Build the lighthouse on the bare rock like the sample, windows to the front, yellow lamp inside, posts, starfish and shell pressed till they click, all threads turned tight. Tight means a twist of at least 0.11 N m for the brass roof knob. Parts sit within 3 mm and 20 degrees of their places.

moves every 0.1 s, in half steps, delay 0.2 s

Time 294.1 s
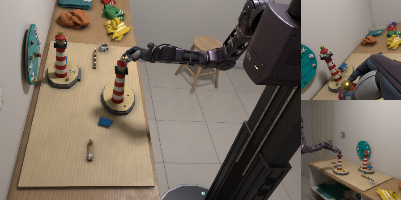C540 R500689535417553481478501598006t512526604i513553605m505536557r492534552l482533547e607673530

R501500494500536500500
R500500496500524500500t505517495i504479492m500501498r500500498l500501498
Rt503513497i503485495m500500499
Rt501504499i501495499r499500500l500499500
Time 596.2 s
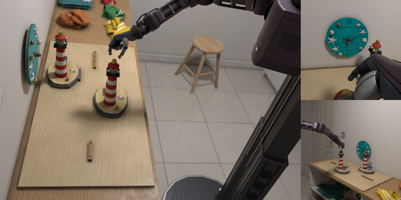C540 R490680530478582447408500539018t513518605i513561606m505537563r491534555l482533550e576615570

hold
Re508520505
Re514534507
Re519544507
R501498497e519546504
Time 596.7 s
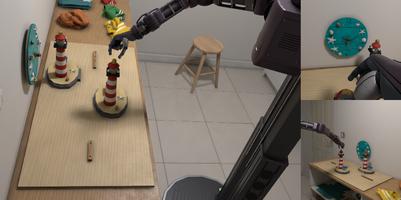C540 R490681530478582447408500539018t513518605i513561606m505537563r491534555l482533550e576616571

Re519548500
Re518544498
hold
hold
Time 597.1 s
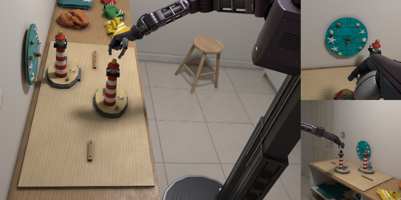C540 R490680530478582447408500539018t513518605i513561606m505537563r491534555l482533550e581627571

hold
R503502498495504503500t500501500i500498500
R503504498492508505500
R506508498484516508500
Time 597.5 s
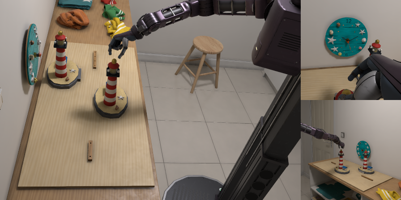C540 R490681530478582447408500539018t513518605i513561606m505537563r491534555l482533550e581629571

R505508497479520511500
R508510497477524512500
R507510496476524515500
R507512496478524517500
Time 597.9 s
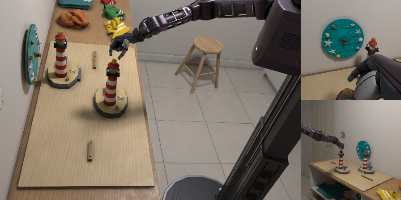C540 R490682530467574441413500549016t513519605i513559606m505537563r491534555l482533550e586637571

R505514497478524517500
R505520497483520514500
R503526498486516511500
R503524498492512510500
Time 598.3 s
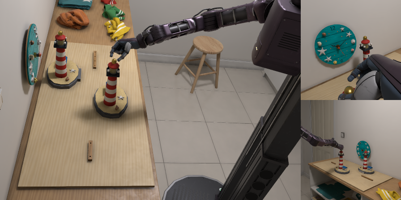C540 R491684530452562438421500561016t513519605i513559606m505537563r491534555l482533550e592647569

R503520498494508506500
R503512498498504504500
hold
hold
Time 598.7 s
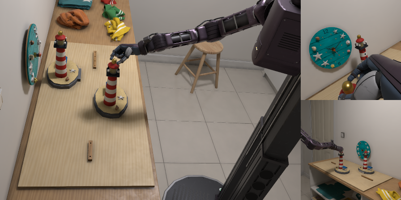C540 R491689530443554438426500568016t513519605i513559606m505537563r491534555l482533550e596655562

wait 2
R498498497
R496496498t500506500i500494500
hold
R501498497t499505500i500494500
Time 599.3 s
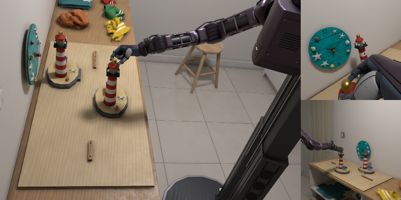C540 R491689530442553438427499568016t513519605i513559606m505537563r491534555l482533550e596655562

hold
Rt500506498i501493498m500500499l500500499
Rt501513496i502486495m500500497r500500498l500500498
Rt502519493i503480492
Rm500500497r500500498l501500498
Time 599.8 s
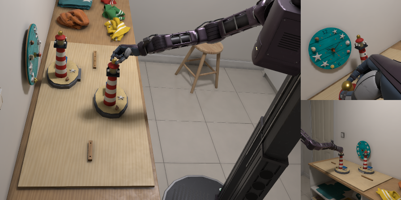C540 R490689530442553438427499568007t513525604i513553605m505537562r491534555l482533549e596655562

R502498496500504500500m500500497r500500498l501500498
R504498495500514500500r500500498
R503498493500528500500m500500497r500500498l500500498
R505500492500536500500e512536449
R506500494500538500500m500500497r500500498l500500498
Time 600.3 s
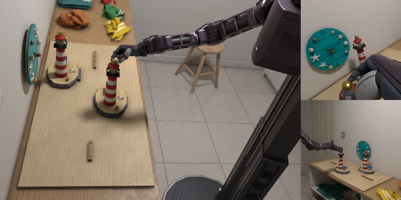C540 R490689530439553442431499572006t512526604i513552605m505537558r492534552l483533547e597657560

R504500495500538500500
R504500495500536500500t504517494i504480492m500500498r500501498l500501498
R502500496501526502500
Rt504513496i502484494
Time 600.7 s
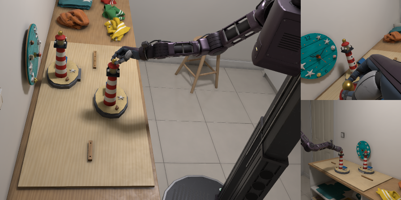C540 R491689529425553460453500588006t511527604i514553606m505537554r492534549l482534544e598664547

Rt500504499i497494498r500499500l500499500
Rt499499500i497501500m500500501r500499501l500499501
Rt499497500i499503500
Rt499496500i499505500
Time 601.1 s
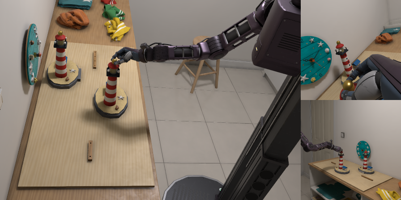C540 R490689529423553464457499590007t512526604i513553606m505537554r492534549l482534544e598665545

Rt500495500i499506499m500499503r500500502l500500501
Rt501495500i500503499m500498503
Rt501498501i500501500m500500505r500501504l500500503
Rm500501505r500500503
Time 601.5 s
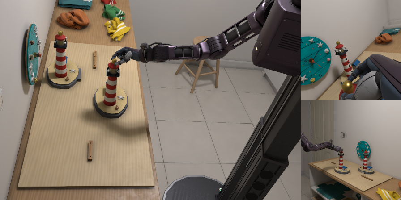C540 R491689529423553465458499591014t511521604i512559605m505536556r492533550l482533545e598665545

Rt501500500r500501503l501500503
Rt501500500m500500502r500500502
Rm500500501
Rl500500501
hold
